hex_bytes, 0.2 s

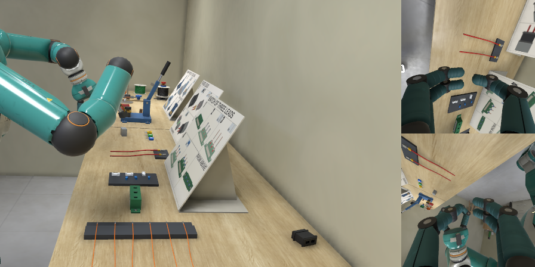R -287 252 1225, -33 70 64, -65 32 -69, 16, tips 0 -17 145, 12 16 146, -12 16 146. L -331 289 1379, 44 88 19, 80 -48 35, 12, tips 0 15 130, 12 -14 130, -12 -14 130. Base. Camera 435, 2 22 98, 100 -9 0

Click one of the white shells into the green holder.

800800800800800800DEB800800800800800800800800800800800800800800800E8B8008008008008008008008008008167197AF
